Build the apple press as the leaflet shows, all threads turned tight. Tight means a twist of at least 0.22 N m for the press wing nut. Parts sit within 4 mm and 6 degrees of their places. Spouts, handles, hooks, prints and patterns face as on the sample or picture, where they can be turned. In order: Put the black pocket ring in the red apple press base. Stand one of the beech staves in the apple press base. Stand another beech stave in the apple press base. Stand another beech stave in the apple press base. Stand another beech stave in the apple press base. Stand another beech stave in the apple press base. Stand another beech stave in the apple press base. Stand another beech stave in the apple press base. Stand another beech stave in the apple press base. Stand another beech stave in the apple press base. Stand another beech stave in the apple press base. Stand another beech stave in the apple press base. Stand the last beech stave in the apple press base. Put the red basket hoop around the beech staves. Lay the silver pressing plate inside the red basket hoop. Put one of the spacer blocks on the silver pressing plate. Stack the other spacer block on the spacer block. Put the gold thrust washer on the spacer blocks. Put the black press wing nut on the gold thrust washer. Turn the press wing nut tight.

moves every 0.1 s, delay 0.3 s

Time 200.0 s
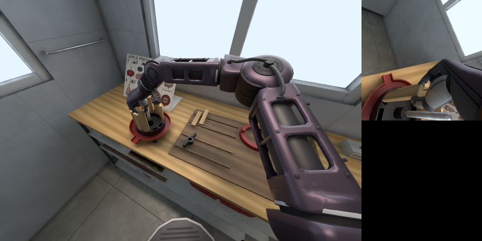C545 R455576347499597523400500494012t512522605i513556605m505537554r492535547l482535543e538528312

Rt502510498m500500499r499501499
hold
R500501499499501501500
R500502499
R500503499
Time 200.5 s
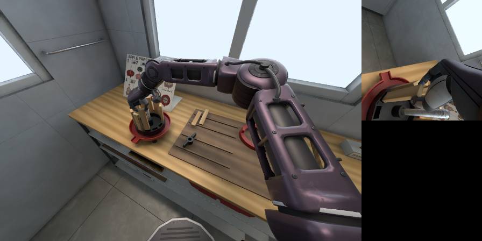C545 R455576348499597523400500494012t512522605i513556605m505537553r492535547l482535543e538529312

R499504499
R499505499
R499505498
R499505499
R499505499
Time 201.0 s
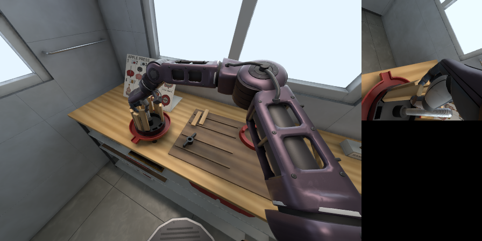C545 R455578348498598522400499495012t513522605i513556605m505537553r491536547l482535543e538530312

R499505499
R500505498
R500505499
R499505499
R499505499
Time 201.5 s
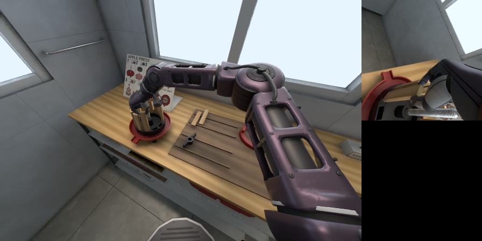C545 R455581348498598522400499495012t513522605i513556605m505537553r491536547l482535543e538531312

R499504498
hold
hold
hold
R495499499500507500500
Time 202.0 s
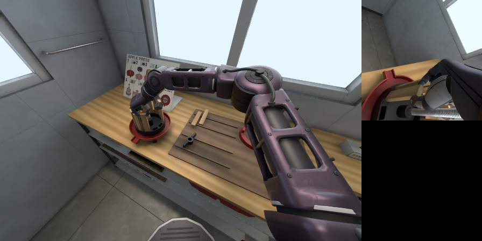C545 R455583348498598522400499495012t513522605i513556605m505537553r491536547l482535543e538533313

R491499500500514500500
R488499499500517500500e485479494
R488500500500517500500e482478492
R487500501500517500500i500492498
R487499502500518500500
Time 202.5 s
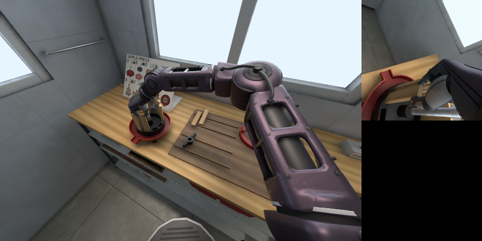C545 R453583349501598522400499508013t512521605i513555605m505537553r491536547l482535543e536530312

R488499502501518500500e479487493
R489500503501518500500e481493495
R489500503500517500500t504511497e483498496
R490499503500516501500e484502498
R493499502501510501500
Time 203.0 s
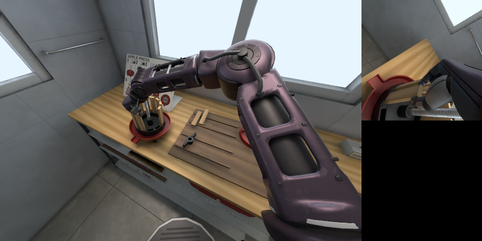C545 R448583350507598521407499537013t512521605i512556605m505537553r491536547l482535543e526521308

hold
R501499499500498500500
R503499497500494500500e509506505
R503500498500495500500
hold
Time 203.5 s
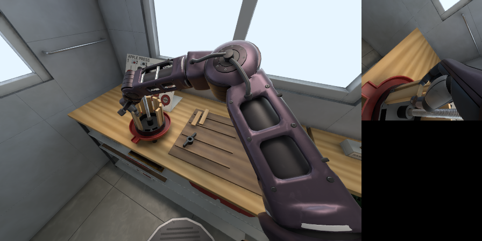C545 R445583351510598519415498553012t513522604i512556605m505537553r491536547l482535543e520521307

hold
R499499498t500510498
hold
hold
hold
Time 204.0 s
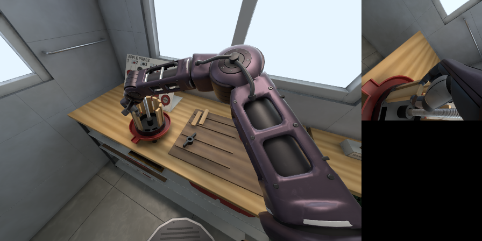C545 R446583351509598520412499548012t514522604i512556605m505537553r491536547l482535543e523523309

R500500499
hold
hold
hold
R500499498t501505499i501495499
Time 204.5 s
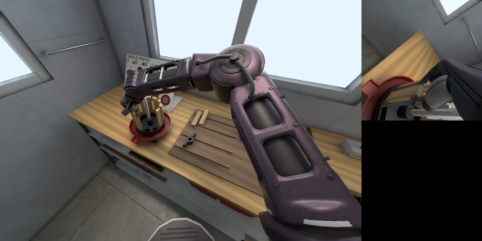C545 R446583350509598520412499548012t513522605i512556605m505537553r491536547l482535543e523523308

R501498498t499500500i500499500e503504502
Rt500498500i500502500e504506503
R501498499t500497500i500503500
R500498499
Rr500500501
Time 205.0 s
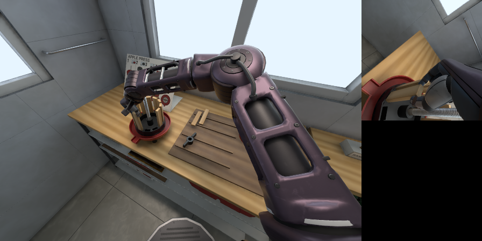C545 R446583350509598520412499548014t513521605i512557605m505537553r491536547l482535543e524523309

Ri500501500m500499505l500499503
Rr500498505
Rm500500505r500499503l501498503
Rm500500505r500499505l501499504
Rm500500505r500499504
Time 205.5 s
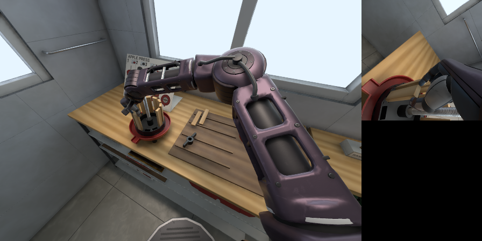C545 R446583350509598520412499548017t513519605i512559605m505537555r491536548l482534544e524524309

Rt499500500r500499504l500500503
R499497498r500500502e501502501
R498489495r500500501e502503502
R502481495r500500501e508500501
R518479500501499499500
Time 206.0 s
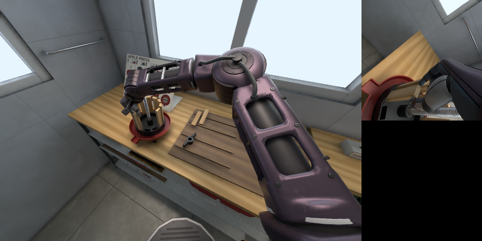C545 R446582350509598520412499548017t513518605i512560605m506536562r491533554l482533549e524524309

R536480507503499498500
R548484512503499498500
R552489515504499498500
R553496516504499498500e543498496
R552505516504499497500e541501495
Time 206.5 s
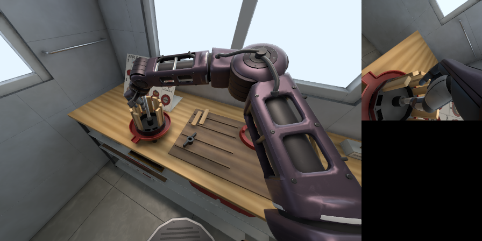C545 R456574351511597522412499547017t512518605i512560605m505536562r491534555l482533550e532522309

R550515515504499497500e538508496
R547524514504499497500e536514496
R544531513504499497500e532518497
R540535511503499497500e527520497
R536539510503499498500e524522497
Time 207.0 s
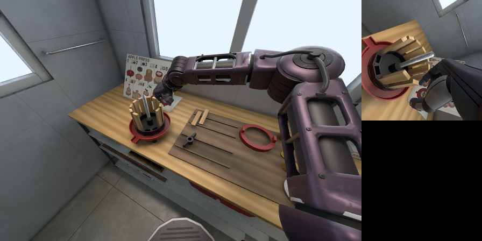C545 R482576360514595529411499546017t512518605i512560605m505536562r491534555l482533550e554523308

R534541510504499498500e521523497
R534542510504499498500
R534541509504499497500
R531538509503499498500
R525530507503499498500
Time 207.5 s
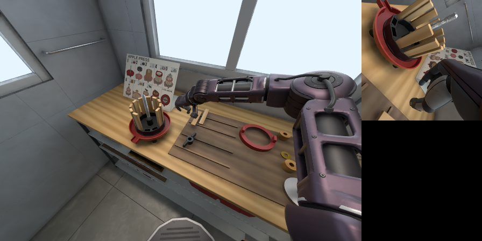C545 R502595366517592535410499544017t512518605i512560605m505536562r491534555l482533550e568533306

R514517504
hold
hold
hold
hold
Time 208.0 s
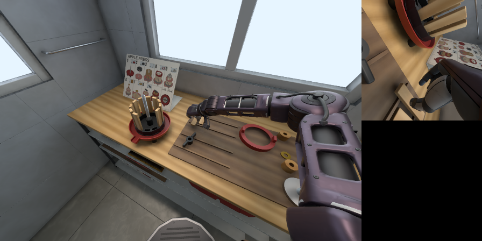C545 R514610370519590540409500542017t512518605i512560605m505536562r491534555l482533550e574543304

hold
R498499499
hold
hold
hold
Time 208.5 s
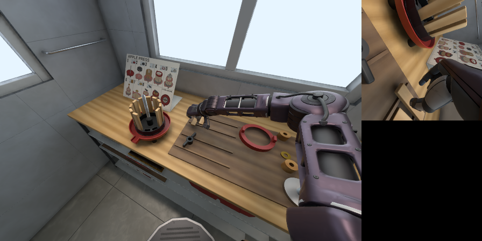C545 R514610370519590540409500542017t512518605i512560605m505536562r491534555l482533550e574543305

R499509499t500498500i500502500
R499518499
R499521500
R499518500
R499515499
R499513498500500500500
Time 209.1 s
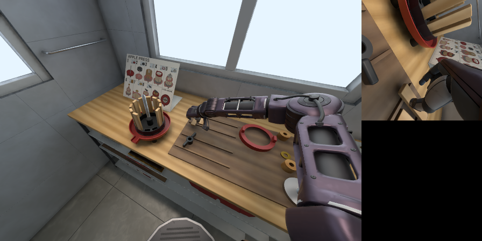C545 R514613370519590540409500542019t512517605i513561605m505536562r491534555l482533550e574546305

R499508499
R499503499
hold
hold
hold
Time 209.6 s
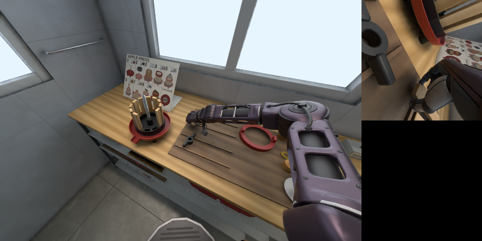C545 R514621370519590539409500542020t512517605i512562605m505536562r491534555l482533550e573551306

Rt500506500i500494500
hold
Rt500506500
Rt500505500i500494500
Rt501503499i501495499r500500499
Rm500500498r500501498l501500499
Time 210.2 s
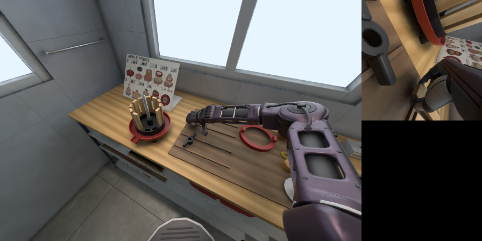C545 R514621370519590539409500542015t512520605i513558606m505536562r491534555l482533550e573551306

R500495500l501500498
R500486501i500497499m500500498r500500498
R501478502t500504499i500498499m500500498e501482499
R502472504e500477499
R503469507
R504467511
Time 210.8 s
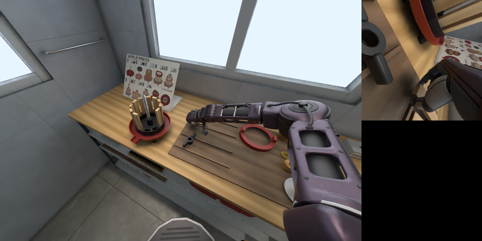C545 R514619370519590539409500542013t513521604i513556605m506536560r491534554l482533548e573550305

R506469514
R507471517
R509473520
R510476522
R509477520
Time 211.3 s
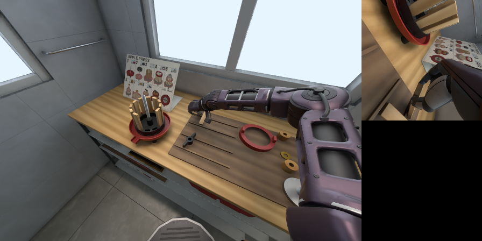C545 R516604375519590539409500542013t513521604i513557605m506536559r491534553l482533548e573540305

R506473515
R503467509
R501464503e498485498
R500472500e499486497
R499485499
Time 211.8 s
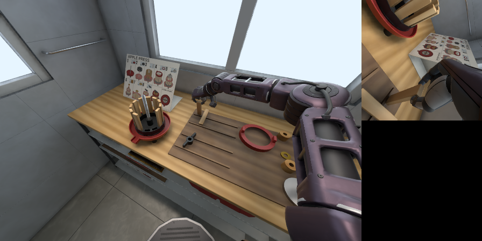C545 R521592385518590539409500542013t513521604i513557605m506536559r491534553l482533548e571538306

hold
hold
hold
hold
hold
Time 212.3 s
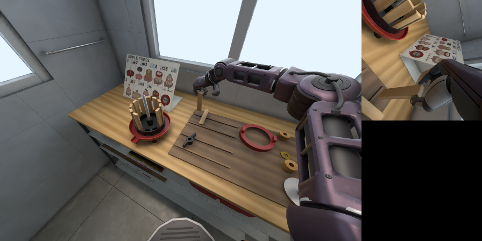C545 R521581386519590539409500542013t513521604i513557605m506536559r491534553l482533548e570534305

hold
hold
R487498487499497500500t500507499i501492499m500500499r500501499l500501499
R475497476498494500500t500509498i501491498m500500497r500500498l500500498
R465496468498492501500i501491498
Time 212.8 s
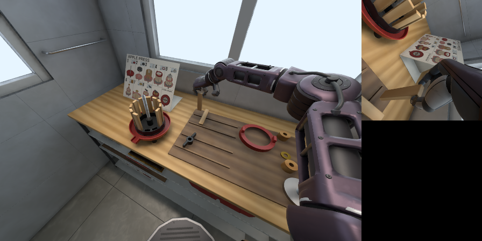C545 R521581386519590539409500542013t513521604i513557605m506536559r491534553l482533548e570534305

R461496465498491501500t500509498i501491498m500500497r500500498l500500498
R460496464498491501500m500500497r500500498e495488499
R459496464497491501500r500500498l501501498e491487500
R458496464497490501500e488489502
R458496465497490501500m500501499r500501498l500501498e487492503
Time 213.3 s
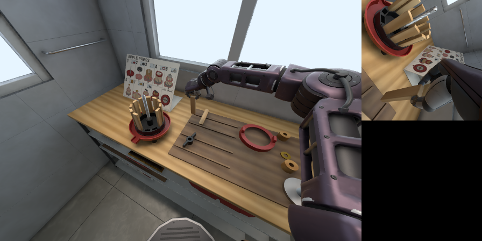C545 R509580375514591539406500533012t512522604i513556605m506537556r492534551l482533546e570531304

R458496467497490501500e483493505
R457495468497491501500
R456495470497491500500
R454495471497490500500
R453495474497490501500r500501499e470497507
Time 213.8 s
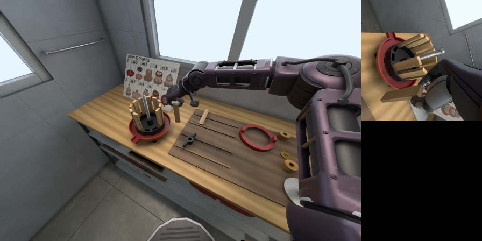C545 R488578358506593536401500517012t512522604i513556605m506537553r492534548l482534543e564525305

R453495478498491501500
R456495486498492501500
R461497495498493501500
R476501509
R490503518500498501500
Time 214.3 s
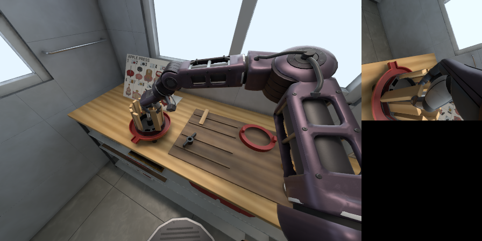C545 R466576344500595532400500501013t512522604i513556605m506537553r492535547l482535543e550523309

R499502514
R501501506
R500499500
hold
hold
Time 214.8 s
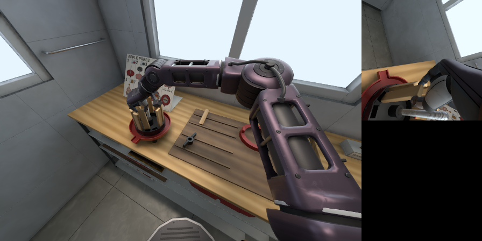C545 R455576348497595530400499494013t512522604i513556605m506537553r492535547l482535543e540529312

R500500499498501500500
R500500499495502501500
R500500499495502501500
R499502500
R499504499
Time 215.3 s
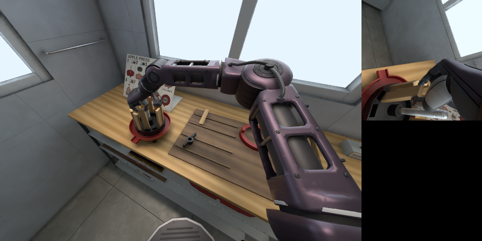C545 R455576348497596529400498494013t512522604i513556605m506537553r492535547l482535543e540529312

R499505499
R500505499e500500500
R500505499e500500500
R499505498
R499505498
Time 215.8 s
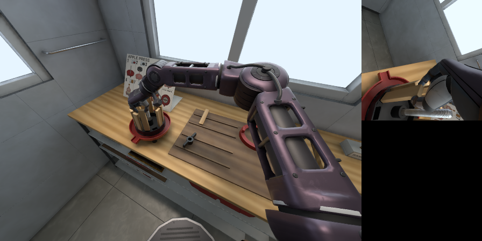C545 R455578348496597525400497496013t512522604i513556605m506537553r492535547l482535543e540531312

R499505499
R500505499
R500506499
R499506499
R499504499t502509498r500501500
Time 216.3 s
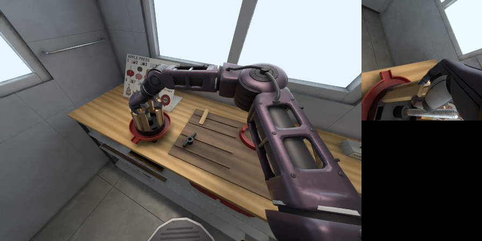C545 R455581348496597525400497496013t512522604i513556605m506537553r492535547l482535543e540532313

hold
hold
hold
R495499499500506500500
R491499499500513500500
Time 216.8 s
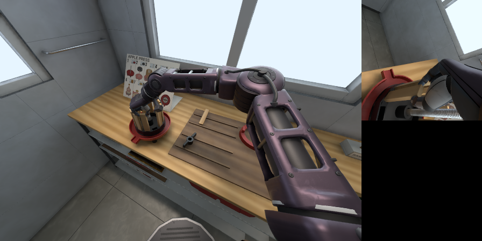C545 R455583348496597525400497496013t513522604i513556605m506537553r492536547l482535543e540533313

R488499499500516500500e484478494
R488499499500517500500
R487499501501517500500
R488499502501517500500
R488499502500517501500
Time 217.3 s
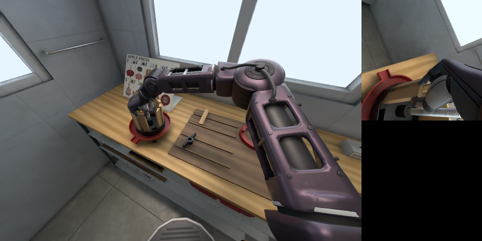C545 R453583348500597525401497510013t512521604i513555605m506537553r492536547l482535543e536528312

R488499502500518501500
R489499503500517500500e481498496
R490500503500515500500e485504499
R494500502500510500500e492506501
hold
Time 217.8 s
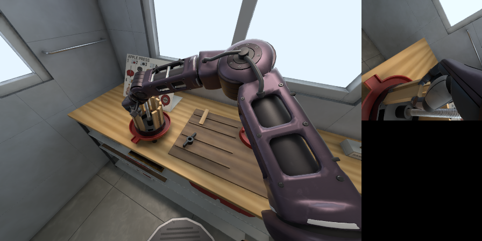C545 R447583350507597524408497539013t512521604i513555605m506537553r492536547l482535543e525520308

R500499499501498500500
R502499498501495500500e509506504
R502499498500495500500
R501500498
hold
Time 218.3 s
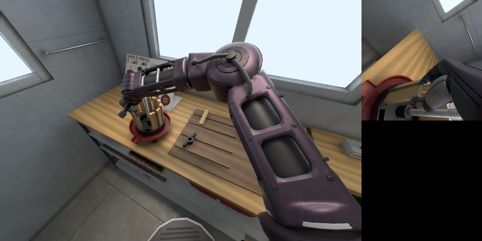C545 R445583351510597523414497551013t511521604i513555605m506537553r492536547l482535543e522522308

hold
R500499499t501505499i500496499
R501498499t501500500i500499500
Rt500498500i500502500e504504502
R500498498t500497500i500503500
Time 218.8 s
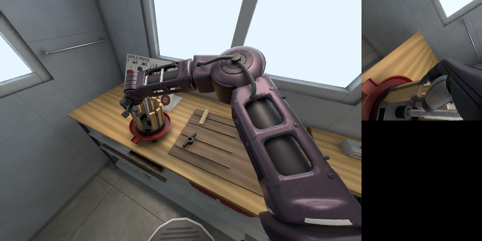C545 R446583350509597524412497547013t513521604i513555605m506537553r492536547l482535543e524523309

hold
hold
R499499499t500501500i500502500m500499503r500498502l500500501
Rt500501500
Rr500500501
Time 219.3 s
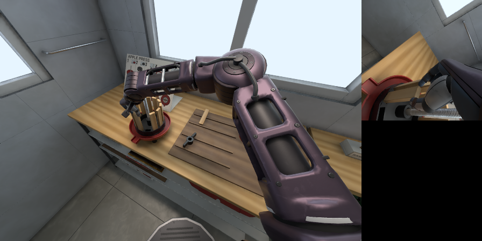C545 R446583350509597524412497547017t513518604i513558605m506537553r492536547l482535543e525524309

Rr500500501l500500501
R499495497
R498486494r500500501
R507480496m500500502r500500502l500500501
R524480503501500499500m500500504l501498503
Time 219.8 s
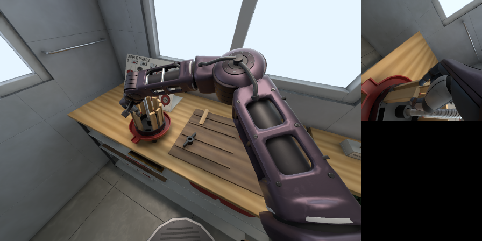C545 R446582350509597524412497547017t513519604i513560605m506536556r492535549l481535544e525524309

R541484510502500498500m500500505
R550487514503500498500r500500502l500499502
R552491516503499498500m500500503l500500502
R553495516502499498500l500500502
R552502516502500498500r500500502e542503495
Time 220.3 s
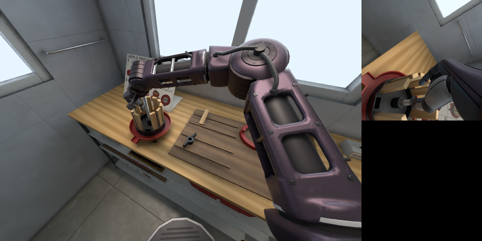C545 R455575351511596525412497547017t513519604i513560605m506536559r492535551l482533547e533520309

R551509515503500498500l500500501e538505494
R549516515503499497500e535510494
R548523514503499497500r500500501e533516495
R544528514503500498500l501500501e529518496
R541533513502500498500r500499501e526520496
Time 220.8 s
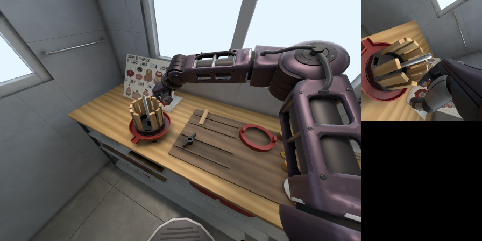C545 R481574360513595530411497546017t513519604i513560605m506536562r492535554l482533549e555521307

R539536512502500498500e523521496
R539538511503500497500
R538539511503499498500
R537540511503499498500
R535538511502500498500
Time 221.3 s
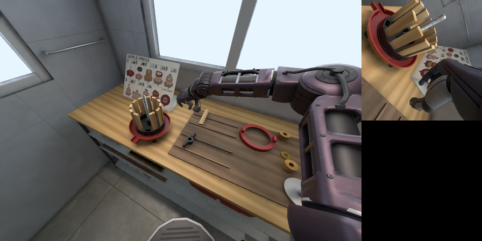C545 R504589367516593534411499545017t513519604i513560605m506536562r492534555l482533550e570530304

R532534509502500498500
R523524507
R512512503501500499500
hold
hold
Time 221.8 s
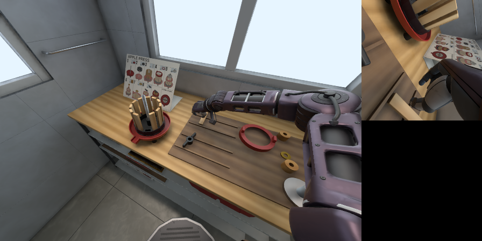C545 R523608373519591538410500544017t513519604i513560605m506536562r492534555l482533550e577542302

hold
hold
hold
hold
R498499500
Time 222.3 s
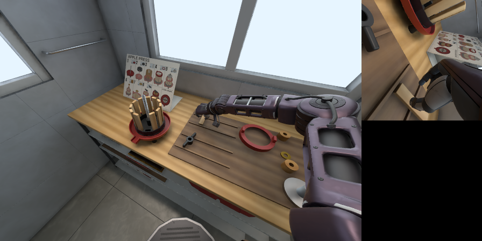C545 R526611374519590539410500544017t513519604i513560605m506536562r492534555l483533550e578544302

hold
R499499499
hold
hold
hold
R499509498t500498500i500502500e498501501
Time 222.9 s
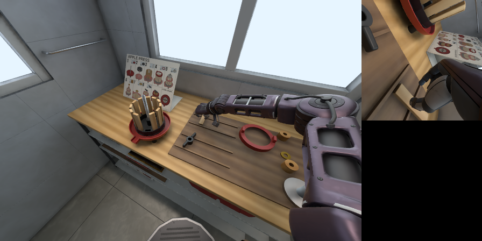C545 R526611375519590539410500544017t513519604i513560605m506536562r492534555l482533550e578544302

R498518498
R498521498
R499518499
R500516499501500500500
R499514499
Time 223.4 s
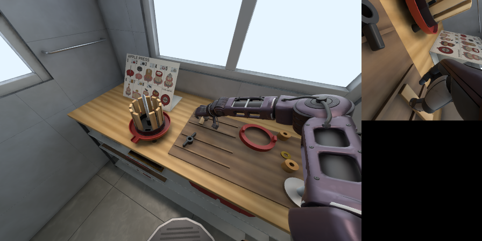C545 R526615374519590539410500544019t513518604i513562605m506536562r492534555l483533550e577545303

R499509499
hold
hold
hold
hold
